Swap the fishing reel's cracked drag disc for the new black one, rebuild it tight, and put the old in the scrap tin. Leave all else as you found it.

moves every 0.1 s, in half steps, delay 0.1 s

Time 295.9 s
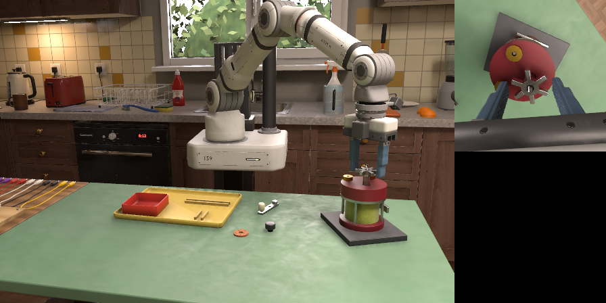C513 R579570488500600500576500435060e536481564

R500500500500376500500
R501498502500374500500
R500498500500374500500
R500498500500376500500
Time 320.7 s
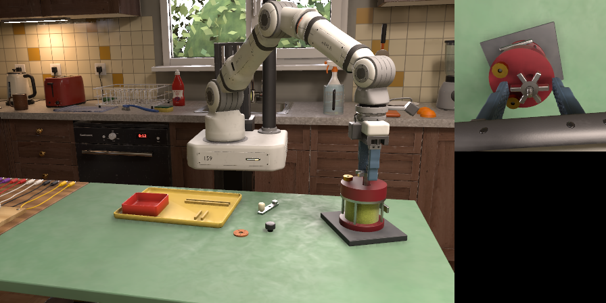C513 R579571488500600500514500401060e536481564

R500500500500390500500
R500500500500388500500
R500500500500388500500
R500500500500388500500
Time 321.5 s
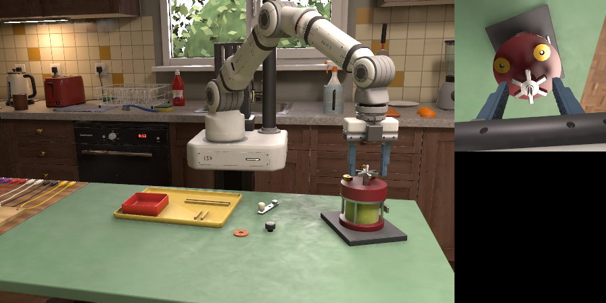C513 R579571488500600499600500503060e536481564

R501500502502386499500
R499500503502388499500
R498498501500388500500
R500498500500388500500
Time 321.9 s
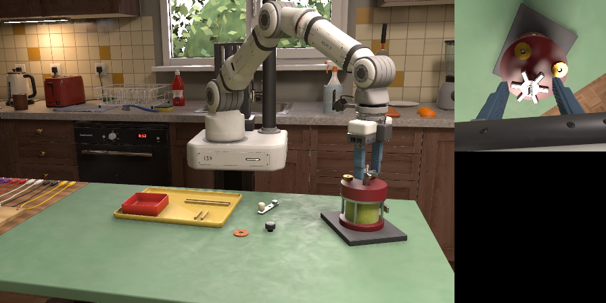C513 R579571488500600500561500580060e536481564

R500500500500388500500
R500500500500412500460
R500500500500452500460
R500498500500486500460
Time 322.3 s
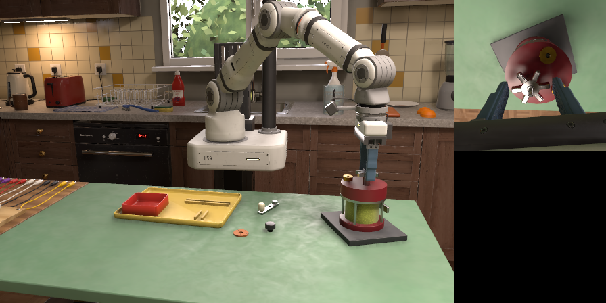C513 R579571488500600500505500600056e536481564

R500500500500498500460
R500500500500502500490
R500500500500502500490
R500500500500526500490
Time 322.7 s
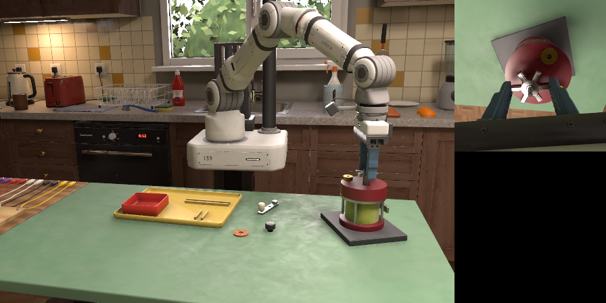C513 R579571488500600500505500600051e536481564

R500500500500568500500
R500500500500602500500
R500500500498614501500
R500500500498616501500
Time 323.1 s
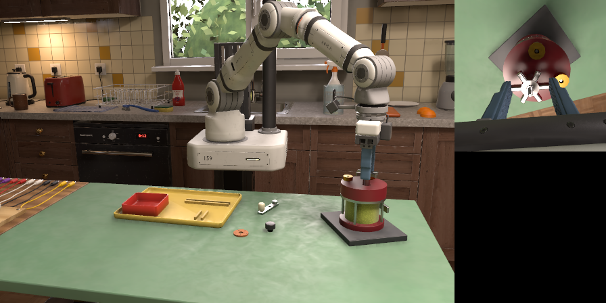C513 R579571488500600500561500580051e536481564

R500500500498618501500
R500500500498618501500
R500500500498616501500
R500500500499616503500
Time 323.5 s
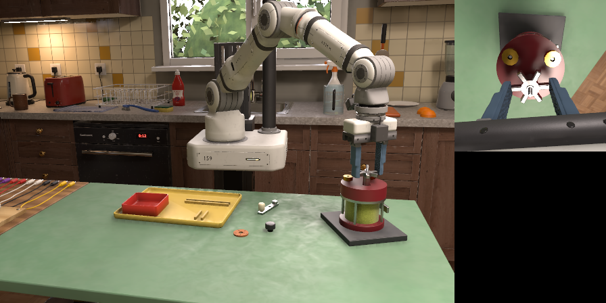C513 R579571488501600500599499510051e536481564

R500500500499618503500
R500500500499618503500
R500500500499618503500
R502500499501616502500
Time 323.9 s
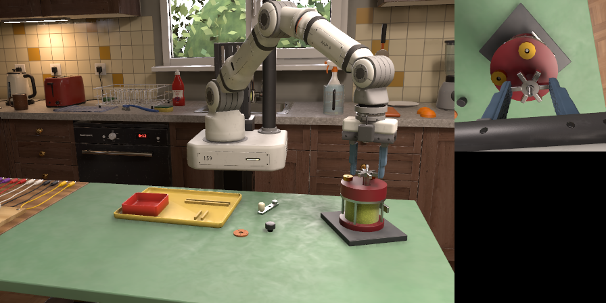C513 R579571488500600500575499434051e536481564

R502500499501616502500
R502500499501618502500
R502500499500620500500
R502500499500596500500
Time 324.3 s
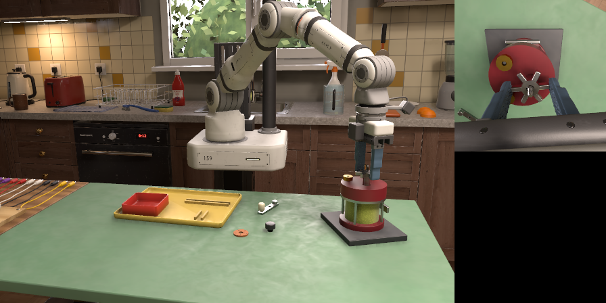C513 R579571488500600500505500400052e536481564

R500500500500554500500
hold
R500500500500502500490
R500500500500500500490
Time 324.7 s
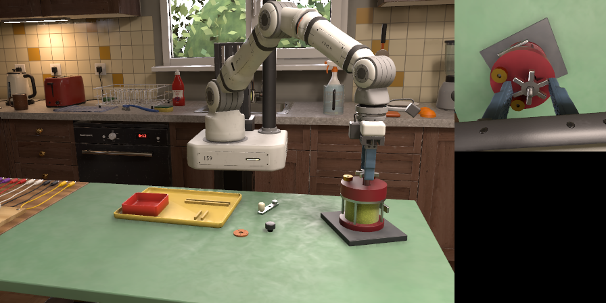C513 R579571488500600500481500402050e536481564

R500500500500500500490
hold
hold
R500500500500500500510
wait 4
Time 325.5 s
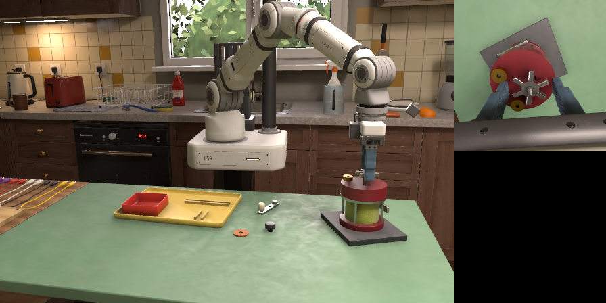C513 R579571488500600500481500402060e536481564

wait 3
R500470500
R498442501500498500500
R488434508500490500500
R474454519500480500500
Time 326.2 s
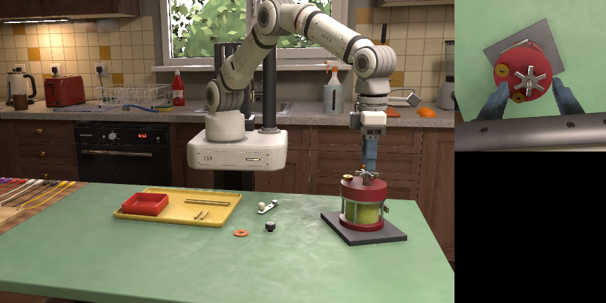C513 R578563489500600500484500401060e535478566

R452484536500468500500
R429510552500460500467
R412536563500452500500
R407550567500448500500
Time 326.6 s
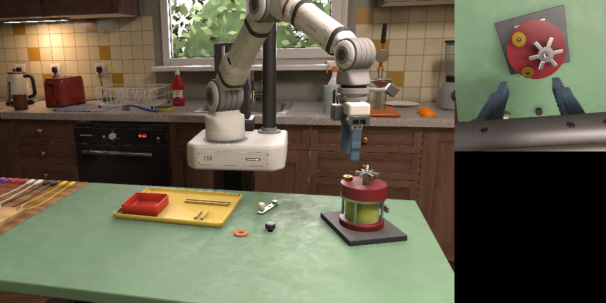C513 R565564498500600500511500401056e527467574

R407562569500446500500
R408564568500446500500
R410568567501444502500
R412570563501444502500
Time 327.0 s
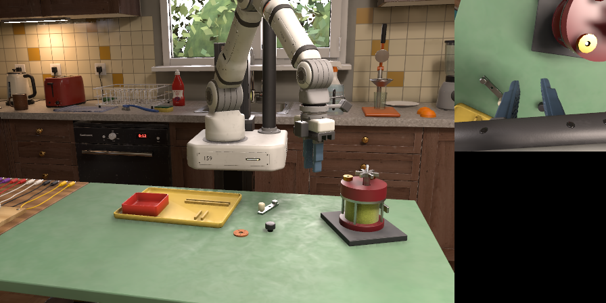C513 R547577512500600499547499412027e519460579

R412574563503446501500
R416572561502448499500
R429560552500454500500
R448546541500464500500
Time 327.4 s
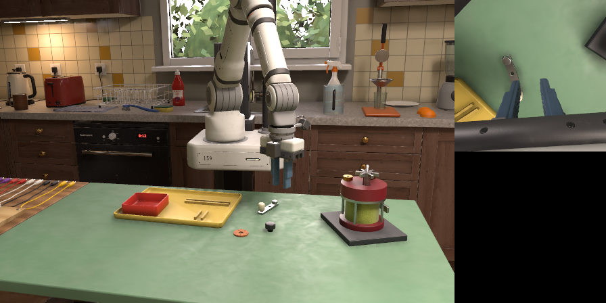C513 R530591524501600500575499434027e514459578

R472526523501480502500
hold
hold
hold
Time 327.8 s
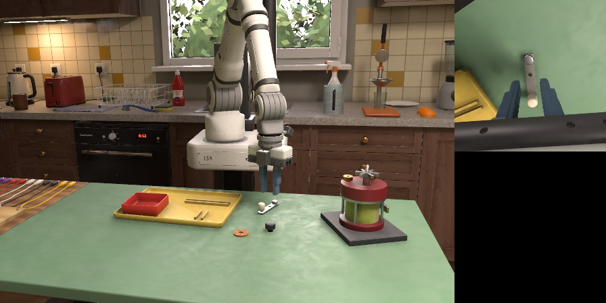C513 R527595527500600500581500441027e513460577

R500516500
R500534500
R498544501500500500500
R500542500
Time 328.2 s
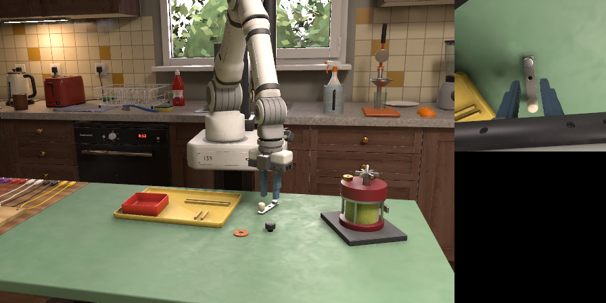C513 R527600527500600500581500441027e514463574

R498534501
R500526500
R500514500
R500506500
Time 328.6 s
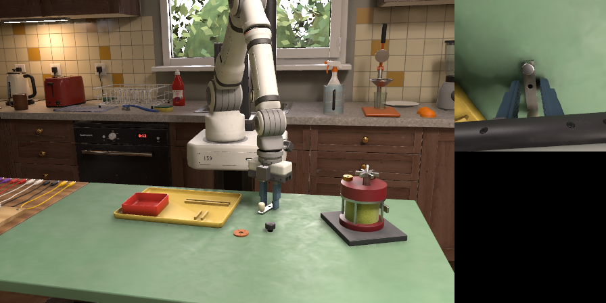C513 R526606527500600500581500441027e515466570

R500502500
R500502500500500500473
hold
hold
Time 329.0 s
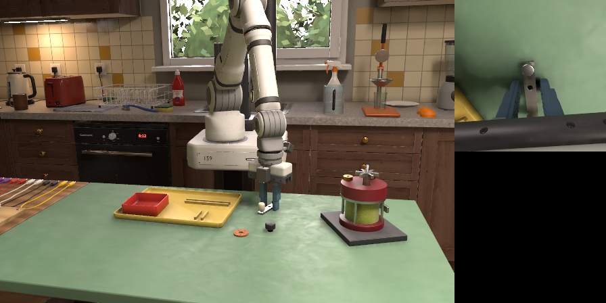C513 R527606527500600500581500441019e515466570

hold
hold
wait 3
R500486500
R502468499500498500500
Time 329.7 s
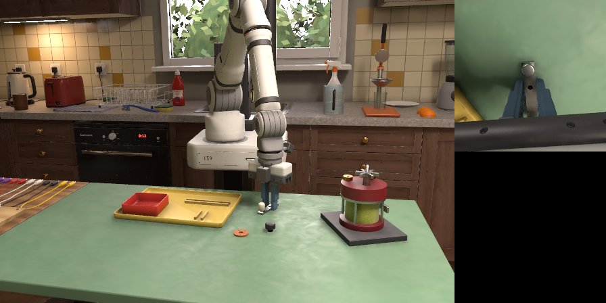C513 R527606527500600500581500441016e515466570

R508430495500486500500
R517398486500474500500
R537384472500468500500
R553390461500466500500
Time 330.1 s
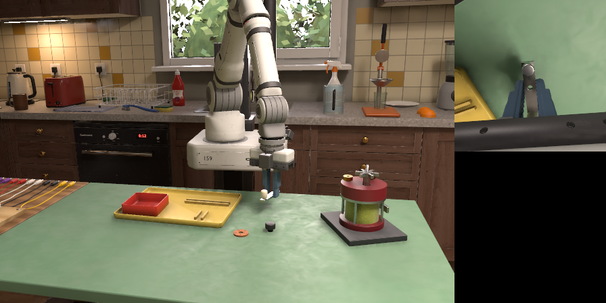C513 R529591525500600500587500451016e513458580

R571404448500464500500
R583416440500464500500
R590428433500466500500
R595440430500466500500
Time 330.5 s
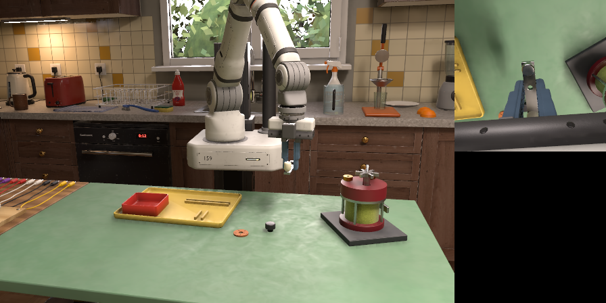C513 R544571514500600500597500474016e518457582

R600452426499466498500
R602462425499464498500
R603474424500466500500
R600486426500468500500
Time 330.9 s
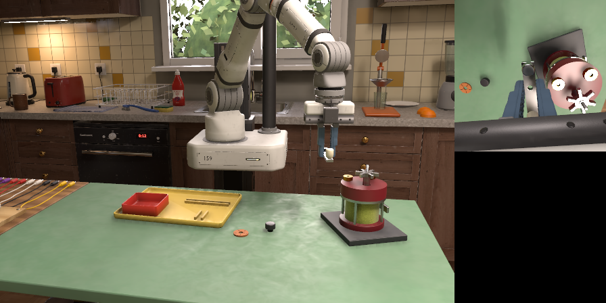C513 R564562499500600500600500499016e528467573

R581502441499474498500
R555512460499480498500
R525510479499490498500
R507504493499496498500
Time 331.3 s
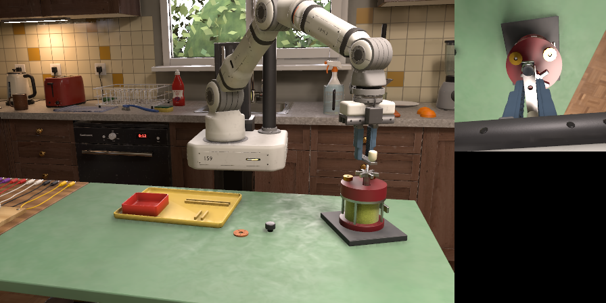C513 R578562489500600500599500516016e535479566

R500500500
hold
hold
R500516500
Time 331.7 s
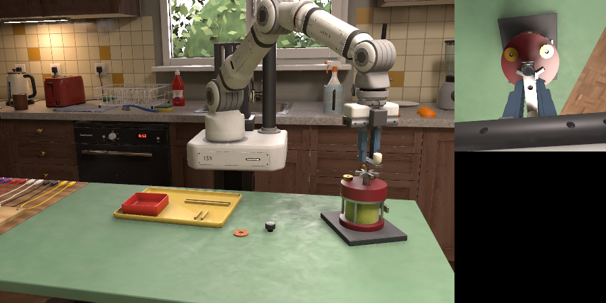C513 R579563488500600500599500516016e535478566

R501530502500502500500
R501534502
R501524502
hold
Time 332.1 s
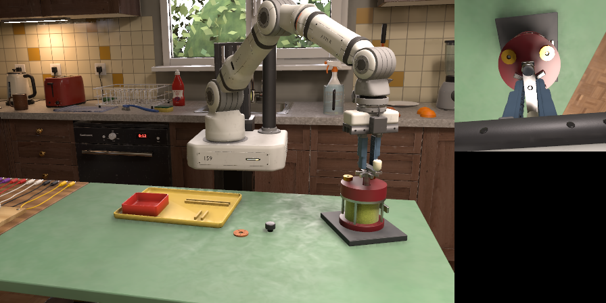C513 R579568488500600500599500515016e536480565

R500502500
hold
hold
R500500500500500500511
hold
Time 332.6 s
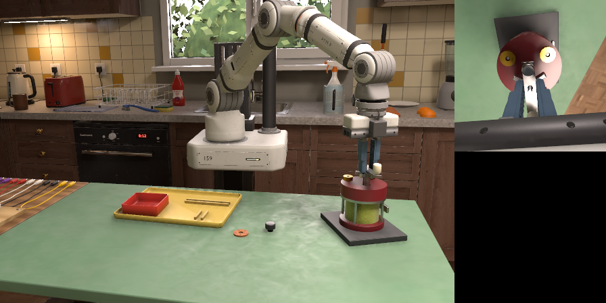C513 R579569488500600500599500515016e536480565

hold
hold
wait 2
R500488500
R500474500
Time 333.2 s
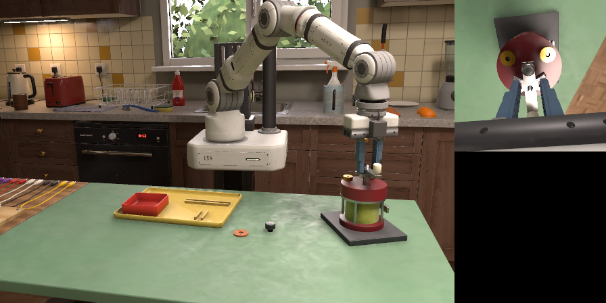C513 R579569488500600500599500515027e536480565

R500458500
R497452502500498500507
R487458501500488500500
R472472501500476500500
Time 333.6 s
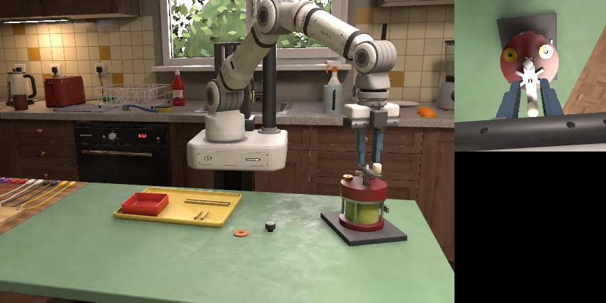C513 R579561488500600500599500517027e535477567

R446500501500460500500
R423522502500446500500
R403544505500434500500
R399556505500426500500
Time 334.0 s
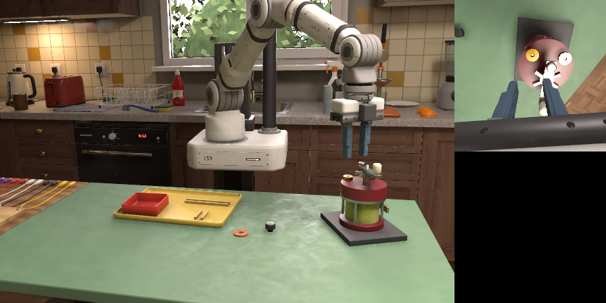C513 R567562489500600500589500546034e528472568

R399564505500422500500
R401566504501422502500
R401570504501422502500
R403572505500422500500
